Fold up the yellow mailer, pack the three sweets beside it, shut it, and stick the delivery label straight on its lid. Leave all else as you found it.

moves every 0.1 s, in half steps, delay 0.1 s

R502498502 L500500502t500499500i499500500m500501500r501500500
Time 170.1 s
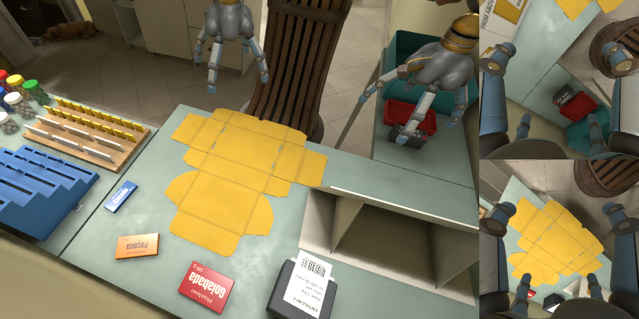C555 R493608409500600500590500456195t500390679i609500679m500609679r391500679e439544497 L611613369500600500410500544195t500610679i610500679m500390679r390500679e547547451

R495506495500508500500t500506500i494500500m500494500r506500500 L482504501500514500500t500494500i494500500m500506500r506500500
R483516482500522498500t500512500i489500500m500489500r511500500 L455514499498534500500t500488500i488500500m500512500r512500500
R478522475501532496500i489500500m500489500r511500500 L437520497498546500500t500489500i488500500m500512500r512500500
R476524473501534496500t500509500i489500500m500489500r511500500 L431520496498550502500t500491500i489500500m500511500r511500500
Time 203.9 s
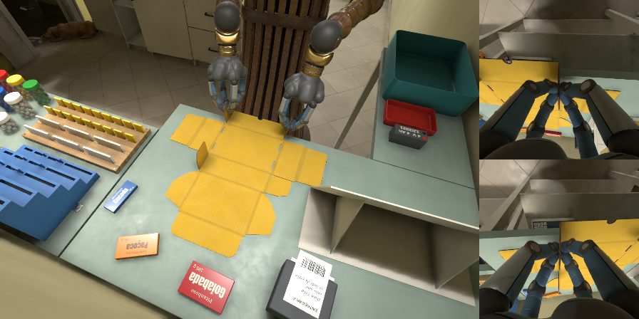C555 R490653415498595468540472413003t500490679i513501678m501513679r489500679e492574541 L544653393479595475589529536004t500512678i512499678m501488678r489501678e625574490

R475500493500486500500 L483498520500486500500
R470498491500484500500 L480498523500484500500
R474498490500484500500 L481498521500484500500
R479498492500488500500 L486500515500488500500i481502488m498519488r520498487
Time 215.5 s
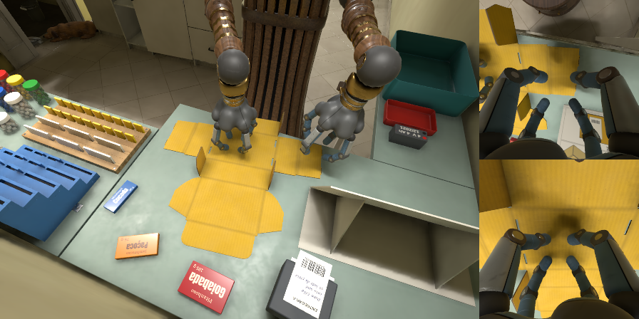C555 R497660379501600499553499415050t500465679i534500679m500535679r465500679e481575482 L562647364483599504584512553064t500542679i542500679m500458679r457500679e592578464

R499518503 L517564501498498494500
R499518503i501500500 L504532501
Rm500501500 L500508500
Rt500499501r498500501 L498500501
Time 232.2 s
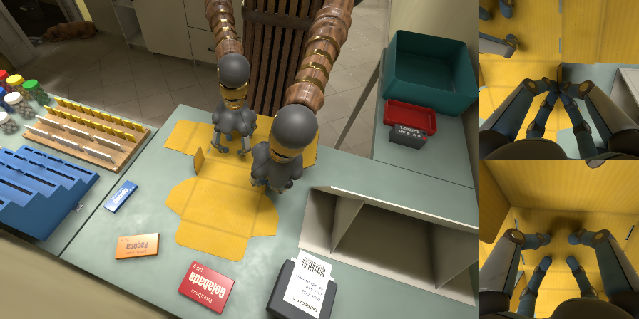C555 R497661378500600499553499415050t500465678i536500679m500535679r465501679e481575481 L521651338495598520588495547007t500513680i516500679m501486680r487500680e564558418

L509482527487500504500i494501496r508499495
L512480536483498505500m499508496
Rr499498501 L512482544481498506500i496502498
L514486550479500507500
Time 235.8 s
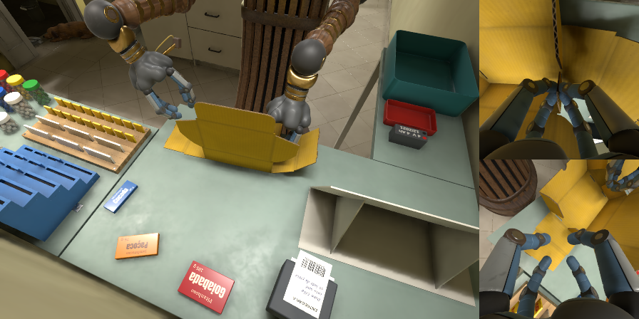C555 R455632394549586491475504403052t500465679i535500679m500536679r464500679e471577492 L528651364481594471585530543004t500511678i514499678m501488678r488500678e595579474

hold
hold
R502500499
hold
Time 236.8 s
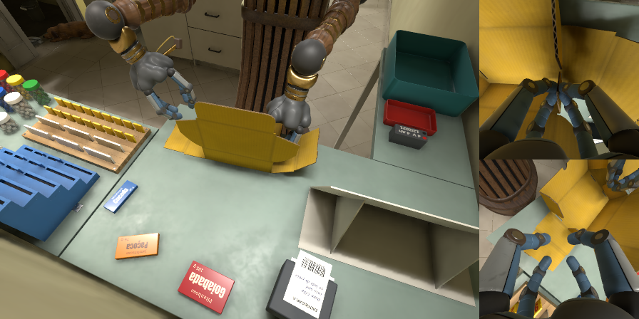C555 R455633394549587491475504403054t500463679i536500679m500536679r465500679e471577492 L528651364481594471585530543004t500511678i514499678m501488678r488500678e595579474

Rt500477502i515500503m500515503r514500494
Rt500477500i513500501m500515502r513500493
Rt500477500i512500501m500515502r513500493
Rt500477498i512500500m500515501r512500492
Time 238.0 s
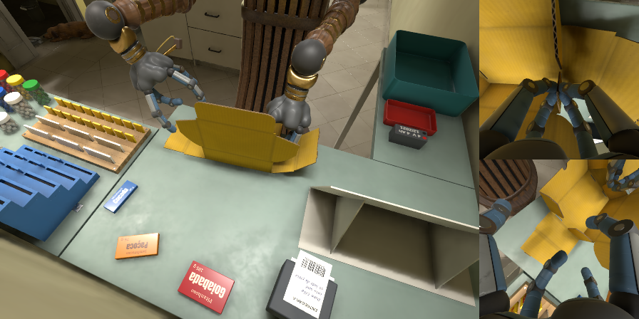C555 R455633394549587491475504403186t500384673i580500681m500590682r508500652e471577492 L528651364481594471585530543004t500511678i514499678m501488678r488500678e595579474

R503496501t500494498r508500489
Rt500492497r508500489
Rt500492496m500502499r507500488
Rt500492496r507500488
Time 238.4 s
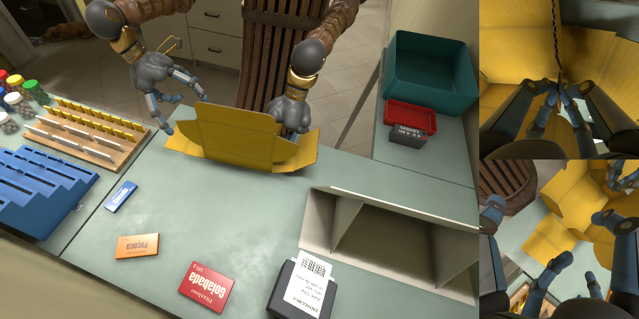C555 R455632394549587491475504403195t500375671i589500679m500602680r518500640e471577492 L528651364481594471585530543004t500511678i514499678m501488678r488500678e595579474

Rt500493496r506500488
R503506501499500498500r505500489
R504520499498502494500r503500491
R505532496498502492500r502500493
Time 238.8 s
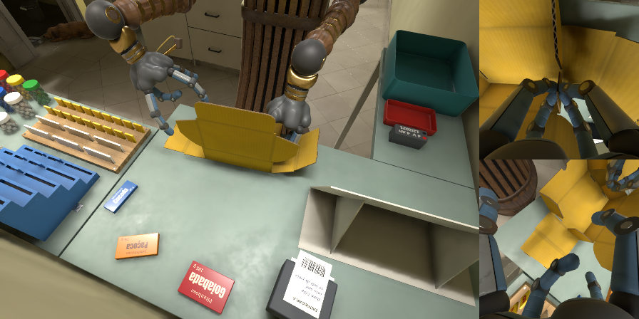C555 R455633394549586491475504403195t500365666i589500679m500602679r525500626e471577492 L528651364481594471585530543004t500511678i514499678m501488678r488500678e595579474

R507534496498500492500r500500494
R509532495498500492500r500500495
R510532497497502490500r499500495
R511532496497502490500r499500496
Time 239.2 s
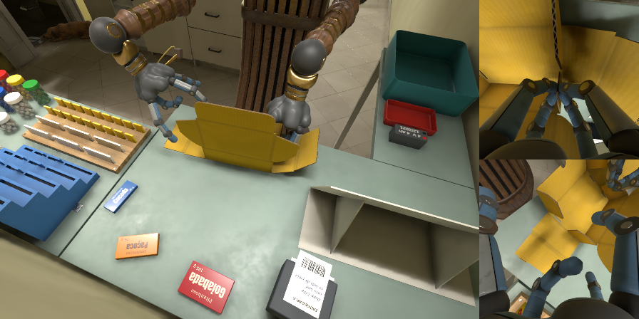C555 R457640392555583489475504403195t500365666i589500679m500602679r526500618e470577491 L528651364481594471585530543004t500511678i514499678m501488678r488500678e595579474

R515530495497502490500
R517528495497502490500
R520526496496500489500
R523524495496500489500
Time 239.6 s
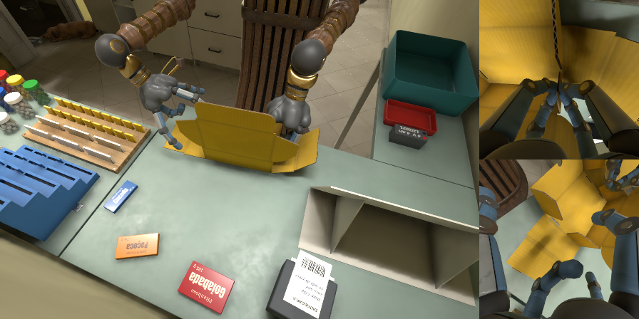C555 R460647391561578487474504403195t500365666i589500679m500602679r526500614e469576489 L528651364481594471585530543004t500511678i514499678m501488678r488500678e595579474

R525522494496502487500
R527520491494502487500
R525520492496500489500
R533518492496500487500
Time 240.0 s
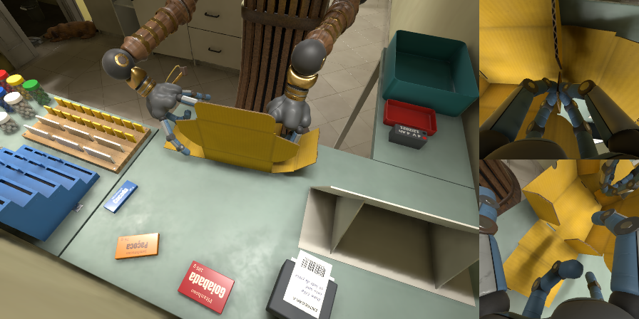C555 R465652389568571484474504403195t500365666i589500679m500602679r526500614e469576487 L528651364481594471585530543004t500511678i514499678m501488678r488500678e595579474

R548514491494502481500
R553510494494502481500
R545504496495500483500
R535500504496500489500
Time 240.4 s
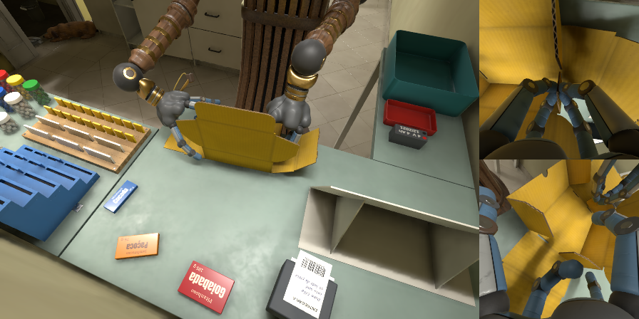C555 R475655387577562482474504403195t500365666i590500679m500602679r526500614e468575485 L528651364481594471585530543004t500511678i514499678m501488678r488500678e595579474

R526500510498500492500
R517500513
hold
Rm500499501
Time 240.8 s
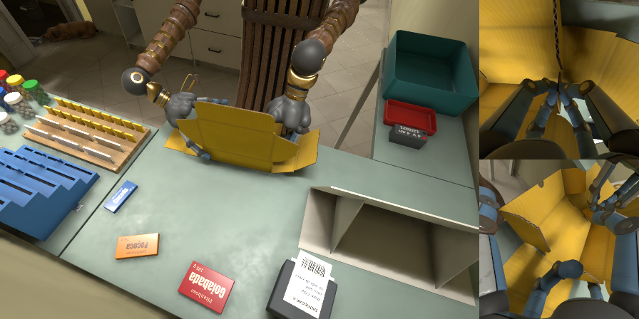C555 R481655388580556481475504403195t500365666i590500679m500603679r526500614e469576487 L528651364481594471585530543004t500511678i514499678m501488678r488500678e595579474

Rm501498501
Rm501497501
Rt500520512m500498500
R503498501t500523513
Rt500522511m500499499
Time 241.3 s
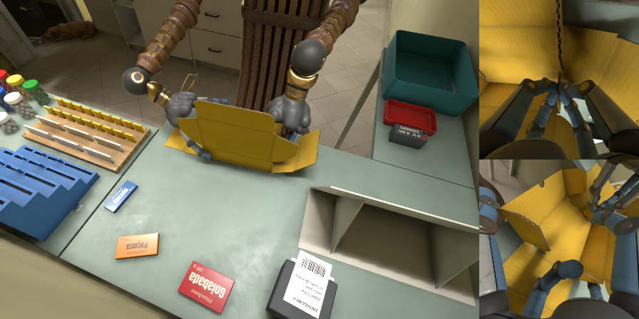C555 R481655388580556481475504403195t500368668i590500679m500602679r526500614e469576487 L528651364481594472585530543004t500511678i514499678m501488678r488500678e595579474

Rt500525511
Rt500527511m500495501
Rt500527510m499492502
R499502498496504501500t500528509m497487504
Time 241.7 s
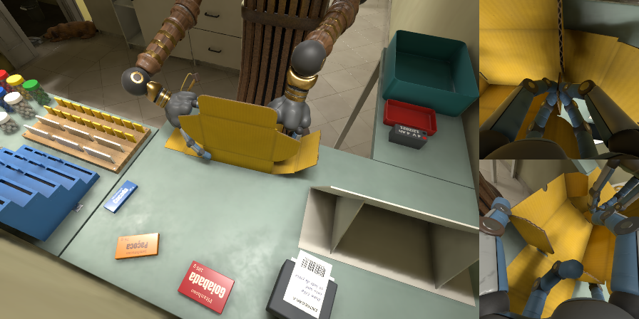C555 R481655389581556483476505403195t500383677i590500679m501607677r526500614e469576486 L529652364481594472585530543004t500511678i515500678m501488678r488500678e595579474

Rt500528508m495487504
Rt500528508m493487504
hold
hold
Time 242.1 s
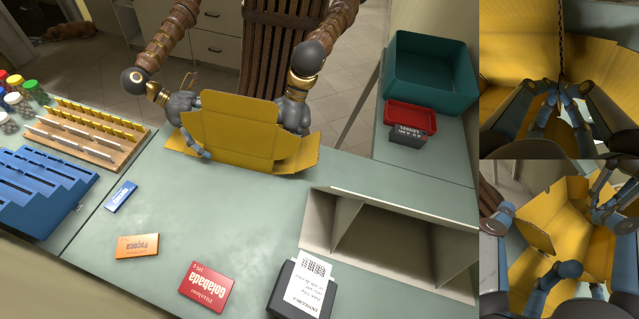C555 R481654389581556484476506403195t500389679i590500679m501608677r526500614e469575486 L529652364481594471585530543005t500512678i515500678m501487678r488500678e595579474

Rt500517505m500494502
Rt500510502m500489503
Rm500485504
Rm497485504
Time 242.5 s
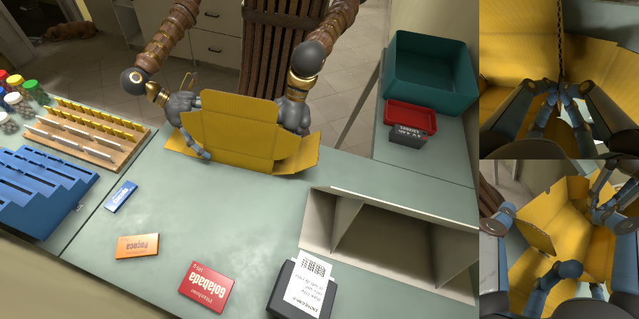C555 R481654389581556484476507403195t500389679i590500679m502608677r526500614e469575485 L529652364481594472585530543005t500512678i515500678m501487678r488500678e595579474

Rt500511503m495485504
Rt500511503m493485504
Rt500510503m491485504
Rt500510503m491485504
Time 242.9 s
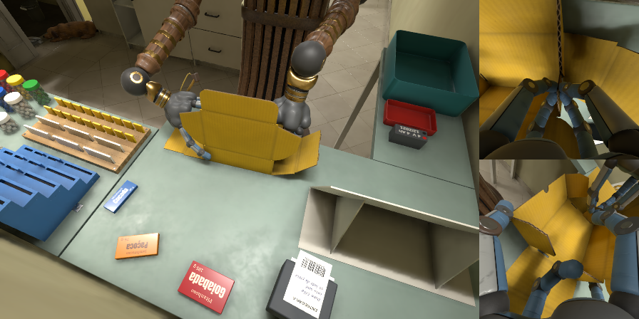C555 R481655388581556482475506403195t500387677i590500679m501606678r526500614e469576486 L529652364481594472585530543005t500512678i515500678m501487678r488500678e595579474

hold
hold
Rt500518504m503495501
Rt500525507m505494501
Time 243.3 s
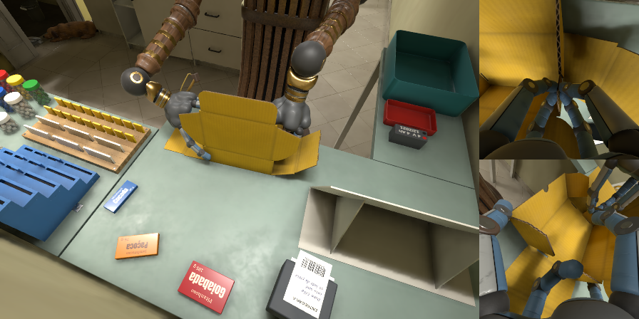C555 R481655388581556482476505403195t500386676i590500679m498606678r526500614e469576486 L529652364481594472585530543005t500512678i515500678m501487678r488500678e595579474

Rm507493501
Rm503488503
Rm498485504
Rm491485505
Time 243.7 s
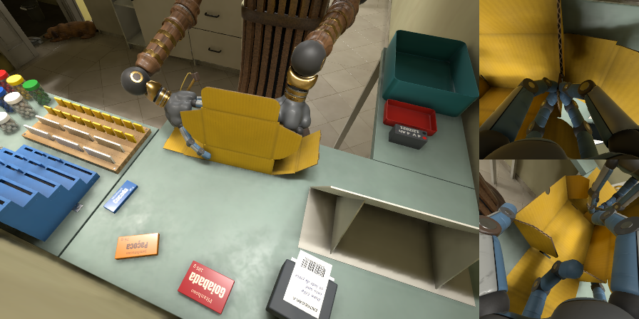C555 R481655389581556483475506403195t500393678i590500679m506610676r526500614e469576486 L529652364481594472585530543004t500512678i515500678m500488678r488501678e595579474

Rm490485505
hold
hold
Rt500516502m498490503
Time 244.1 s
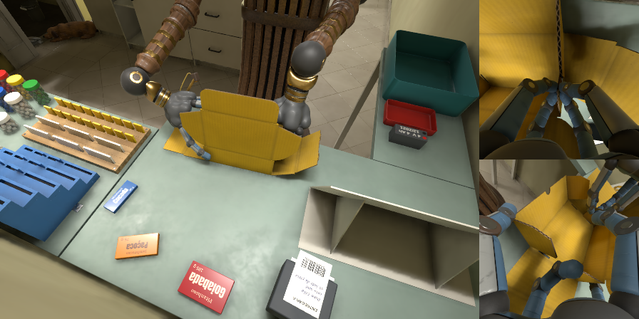C555 R481654389581556483476506403195t500392678i590500679m501609677r526500614e469575486 L529652364481594472585530543005t500512678i515500678m500488678r488501678e595579474

Rt500523505m497487504
Rm496485505 Lt501495497r508497496
Rm494485505
Rm492485504
Rm491485504
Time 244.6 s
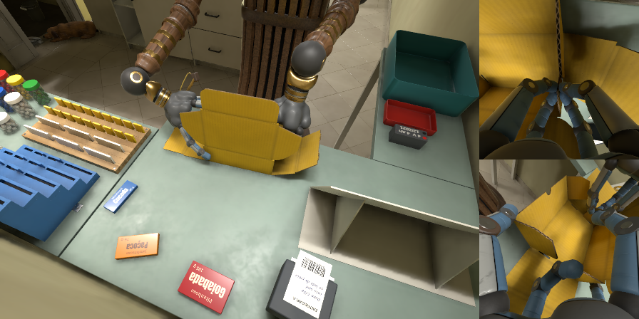C555 R481654389581556483476506403195t500395678i590500679m502610677r526500614e469575486 L529652364481594472585530543005t500512678i515500678m500488678r488501678e595579474

Rm490485504
hold
hold
Rt500492498m503490503
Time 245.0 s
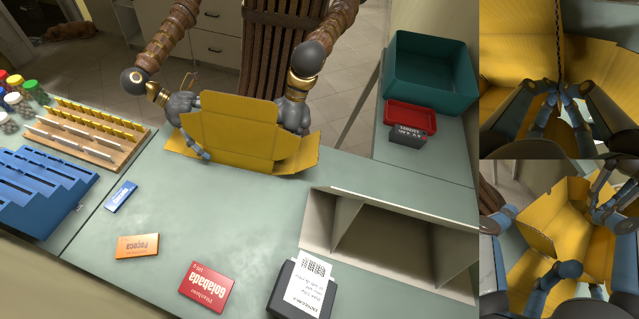C555 R481654389581556484476506403195t500395678i590500679m498610677r526500614e469575485 L529652364481594472585530543005t500511678i515500678m500487679r488500679e595579474

Rt500488496m504488504
Rt500485494m506486504
Rt500487494m504485504
R504500505m502486504
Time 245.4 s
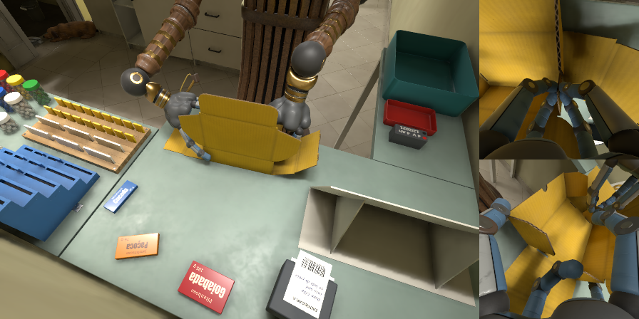C555 R480655388581556482475505403195t500381673i590500679m501606679r526500614e469576486 L528652364481594472585530543005t500511678i515500678m500487679r488500678e595579474

Rt500498500m499489502
Rt500504504m496494501
hold
hold
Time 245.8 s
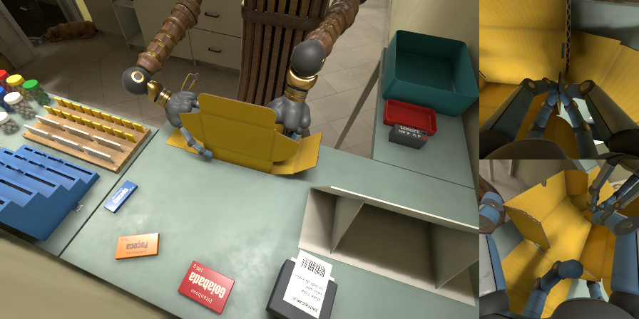C555 R481655389580556481474504404195t500373670i590500679m501596681r526500614e470576487 L528652364481594472585530543005t500511678i514500677m501487679r488500679e595579474

Rt500495498m499510497
Rt500493496m498512496
Rt500490494
Rt500495497m500503499
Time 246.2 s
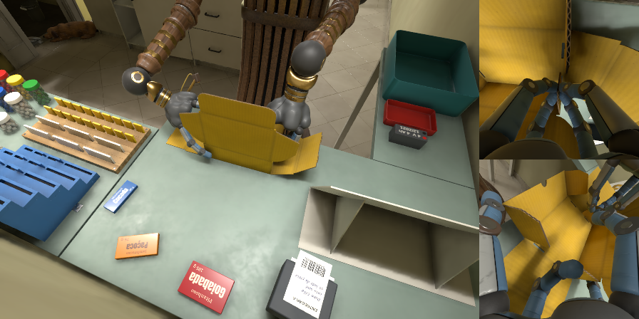C555 R481655388580556481475504403195t500369669i590500679m500603679r526500614e469576487 L528652364481594472585530543005t500511678i514500677m501487679r488500679e595579474

R503500503496502501500t500502501m501497501
R506502506492506502500t500507505
R509502510488508502500t500507504m501496501
R510502512486508502500t500503502 Li496504498r509497495
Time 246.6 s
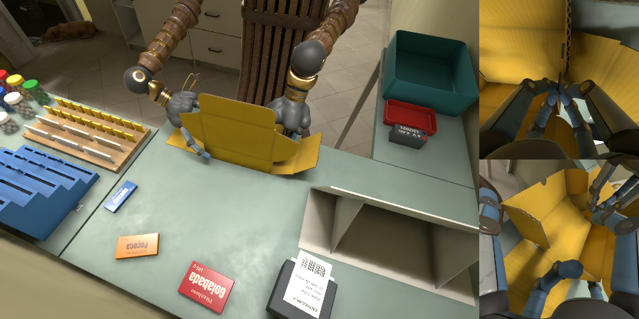C555 R481656388579556478473501404195t500368668i590500679m500605678r526500614e471576490 L528652364481594472585530543005t500511678i514500677m501487679r488500679e595579474

R507502508490508503500t500501500
Rt500498498
Rt500496496
Rt500494495
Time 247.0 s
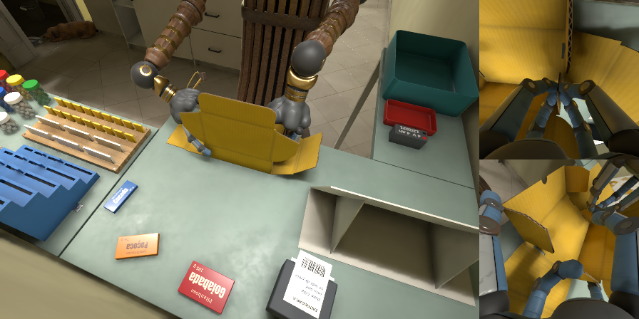C555 R482656390577556471468494405195t500370669i590500679m500603679r526500614e473578496 L528652364481594472585530543005t500511678i514500677m501487679r488500678e595579474

Rt500502501
Rt500523511
Rt500524512
Rt500525511
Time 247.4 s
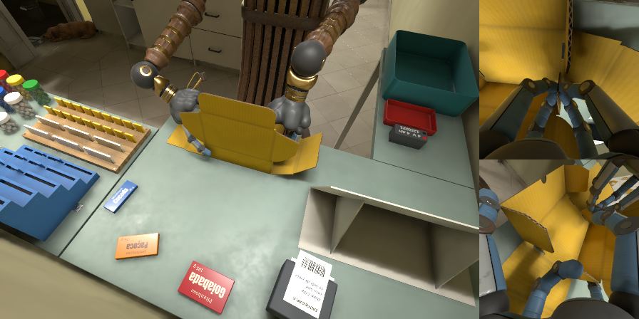C555 R482656390577556470468494405195t500371669i590500679m500603679r526500614e473578496 L528652364481594472585530543005t500511678i514500677m501487679r488500678e595579474

Rt500528508
Rt500528506m500499501
Rt500523504
Rt500514500m499497502
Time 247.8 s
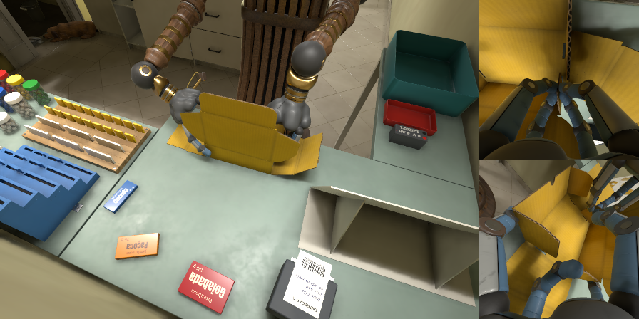C555 R482656390578556471468494405180t500404682i590500679m500603679r526500614e473578496 L528652364481594472585530543005t500511678i515499678m500487679r488500678e595579474

Rt500505497m499495502
Rt500497495m499492502
Rt500497494m499494501
R503500503500500500500
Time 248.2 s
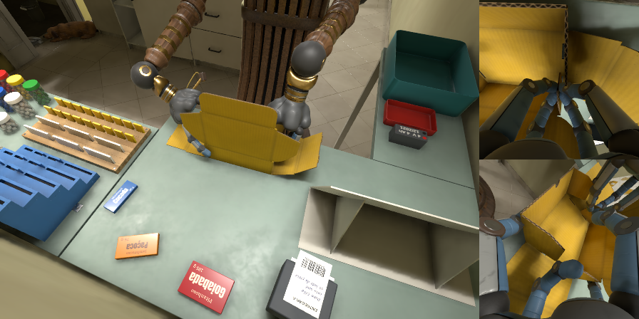C555 R482656390577556470468494405171t500413679i590500679m500604679r526500614e473578496 L529652364481594472585530543005t500511678i515500678m500487679r488500678e595579474

hold
hold
R501498502
R501498502504500499500
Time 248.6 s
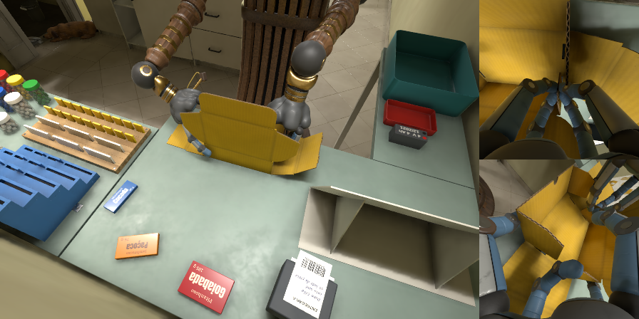C555 R483656390577556470468494406172t500410675i590500679m499602679r526500614e473578497 L528652364481594472585530543005t500511678i515500678m500487679r488500678e595579474

R503494501511500496500
R504492501517500495500
R504494501513500496500
Rt500510505m501502499
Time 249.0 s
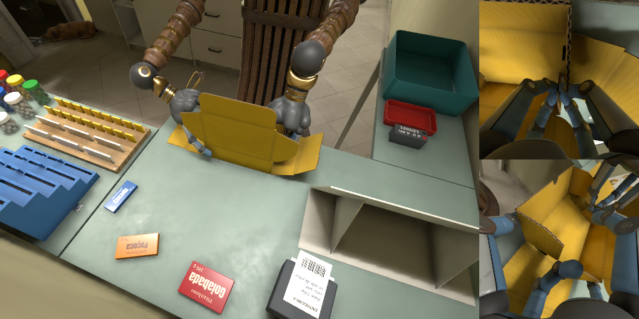C555 R483656390579556474467502405172t500410675i590500679m499601679r526500614e472577495 L528652364481594472585530543005t500511678i515500678m500487679r488500678e595579474

Lt500496498m496507496
Rt500510505m502503499
Rt500518503
Rt500525500m500498501
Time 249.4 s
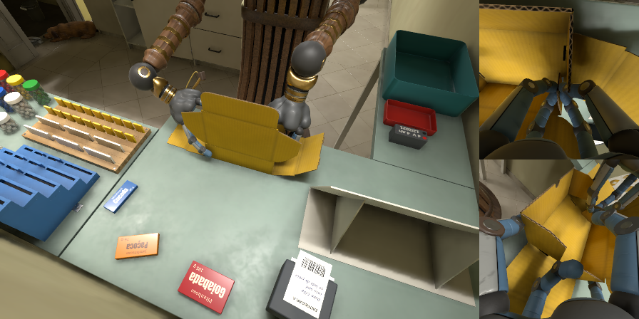C555 R483655390579556475468503405168t500417680i590500679m501605678r526500614e472577494 L529652364481594472585530543005t500511678i515499678m500487678r488501679e595579474

Rt500529497m498494502
Rt500521496m496489503
R500498500500500500500t500512495m496485504 L501498502
Rt500502495m496485504
